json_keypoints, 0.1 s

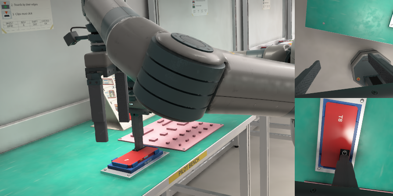R 618 -115 41, 0 1 -100, 94 -34 0, 0. L 528 321 246, 0 0 -100, 0 -100 0, 128. Camera 233 1052 476, 27 -94 -22, -96 -27 -7
{"right": {"points": [618.1, -116.1, 161.1, 608.7, -112.0, 41.1, 627.5, -118.7, 41.1]}, "left": {"points": [528.6, 321.3, 366.4, 528.4, 247.3, 246.4, 528.3, 395.3, 246.4]}}

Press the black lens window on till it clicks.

{"right": {"points": [617.6, -115.8, 147.5, 607.9, -111.8, 27.5, 627.0, -118.6, 27.5]}, "left": {"points": [528.7, 321.4, 366.3, 528.3, 247.4, 246.3, 528.2, 395.4, 246.4]}}
